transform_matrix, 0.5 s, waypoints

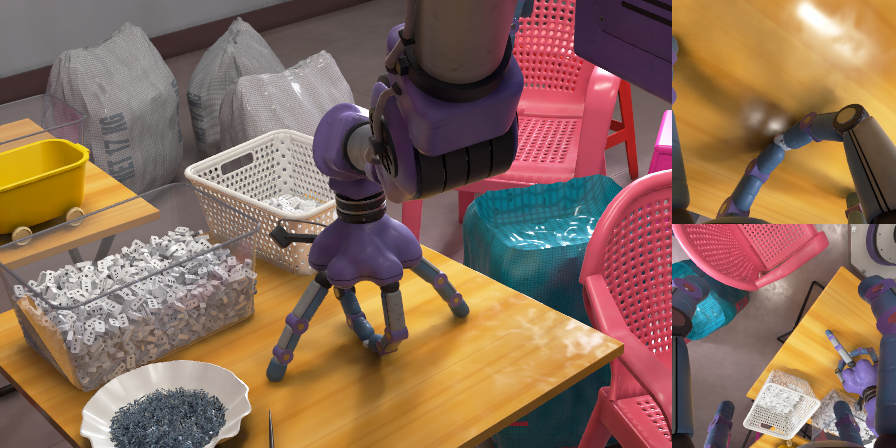R 663 -190 350, 0 0 -100, -12 99 0, 195, tips 0 -110 179, 109 0 179, 0 109 179, -109 0 179. L 596 130 4, -6 -1 -100, 99 12 -6, 7, tips 0 13 162, 133 0 167, 0 -13 162, -132 0 168. Camera -462 531 759, 84 -29 -46, -35 -94 -5
right matrix: -0.993 -0.120 0.000 0.663 -0.120 0.993 0.000 -0.190 0.000 0.000 -1.000 0.350; gripper: 0.195; thumb: 0.000 -0.110 0.179; index: 0.109 0.000 0.179; middle: 0.000 0.109 0.179; ring: -0.109 0.000 0.179
left matrix: -0.124 0.991 -0.058 0.596 0.992 0.124 -0.008 0.130 -0.001 -0.059 -0.998 0.004; gripper: 0.007; thumb: 0.000 0.013 0.162; index: 0.133 0.000 0.167; middle: 0.000 -0.013 0.162; ring: -0.132 0.000 0.168

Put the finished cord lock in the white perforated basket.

right matrix: -0.993 -0.120 0.000 0.664 -0.120 0.993 0.000 -0.190 0.000 0.000 -1.000 0.350
left matrix: -0.254 0.967 -0.014 0.618 0.966 0.253 -0.057 0.128 -0.051 -0.028 -0.998 0.030; gripper: 0.000; thumb: 0.000 0.005 0.155; index: 0.117 0.000 0.176; middle: 0.000 -0.004 0.155; ring: -0.116 0.000 0.176
